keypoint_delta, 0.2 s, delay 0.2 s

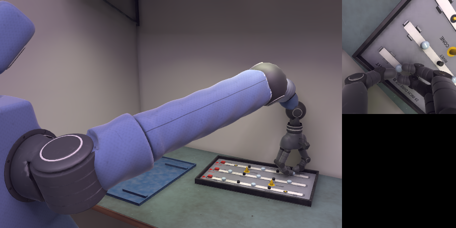R 478 616 1304, -1 100 0, -96 -1 -26, 5, tips 0 -17 159, 15 15 161, -15 7 160. Base. Camera 635, -1 26 97, 100 3 0

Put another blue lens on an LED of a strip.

R500500500506500501494500498t500496500i500504500m500504500 B500500500
